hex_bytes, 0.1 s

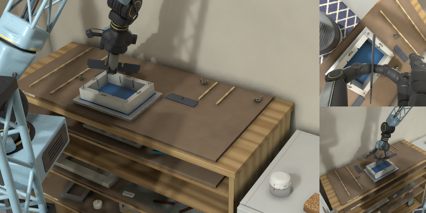R -226 866 1615, -29 93 24, -4 -26 97, 0, tips 0 -13 156, 30 103 173, 0 8 159, -30 102 174. Camera 1010, -3 54 84, 100 6 0

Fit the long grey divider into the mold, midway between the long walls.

7D27FC7F183A77F91EFFF800800800800800800800800800800800800
